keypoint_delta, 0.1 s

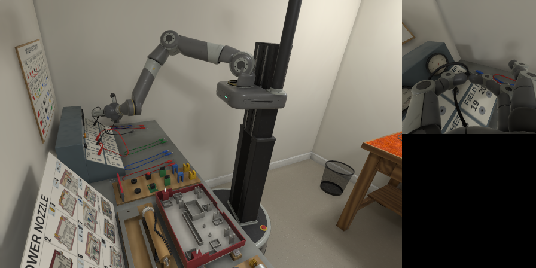R -571 469 1182, -85 35 39, 50 29 82, 3, tips 0 -17 159, 30 95 176, 0 10 161, -30 95 177. Base. Camera 609, 3 43 90, 100 -6 0

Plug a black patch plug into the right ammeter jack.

R495517499498491501492491494t500516490i500500500m500477485r500499500 B500500500
